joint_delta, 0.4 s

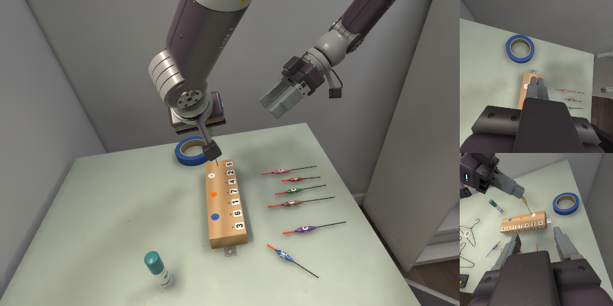R joints -4 10 92 46 106 41 -131, 522 -18 176, 51 66 -55, 70 -69 -18, 70. L joints 6 50 20 72 62 37 -106, 609 125 175, 32 -51 -80, -77 -63 9, 2. Torso joints 800. Camera 283 480 496, 47 -61 -64, -84 -53 -11

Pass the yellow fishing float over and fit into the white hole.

L514510528476545488397498
